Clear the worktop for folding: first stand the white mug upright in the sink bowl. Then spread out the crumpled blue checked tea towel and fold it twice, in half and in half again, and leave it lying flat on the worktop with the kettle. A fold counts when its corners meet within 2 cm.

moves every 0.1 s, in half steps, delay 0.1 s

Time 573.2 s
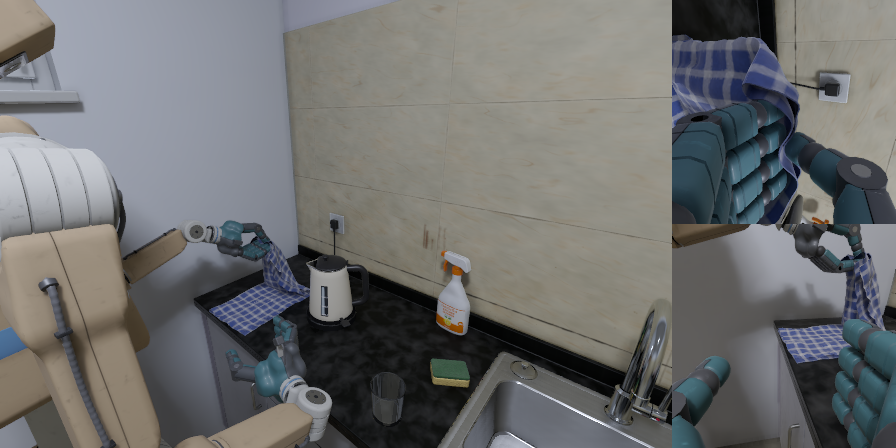C520 R445644424440503580580500560110t500431681i543566684m514566684r486566684l457566684e437605314 L426615527566543562532410529000t500513681i543491684m514491684r486491684l457491684e332601421

L475490483504498497500
L474492480505498498500
L476490481505498498500
L480492483504500497500
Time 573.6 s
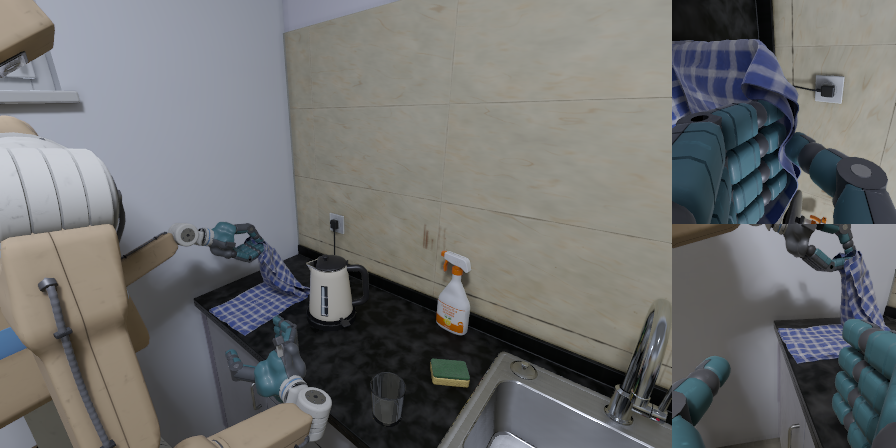C520 R445644424440503580580500560110t500431681i543566684m514566684r486566684l457566684e437605314 L421614523565540564530408527000t500513681i543491684m514491684r486491684l457491684e327603416

L482492486504500497500
L488494492
hold
hold
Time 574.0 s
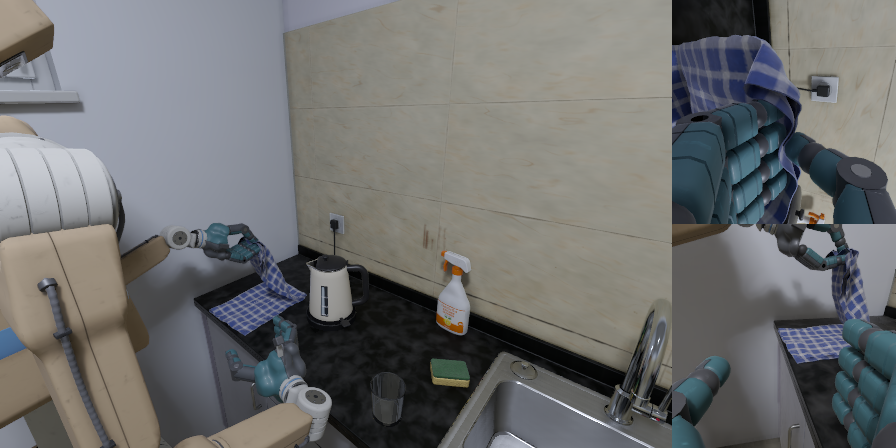C520 R445644424440503580580500560110t500431681i543566684m514566684r486566684l457566684e437605314 L418613521566538565528408525000t500513681i543491684m514491684r486491684l457491684e325603413

hold
hold
hold
hold
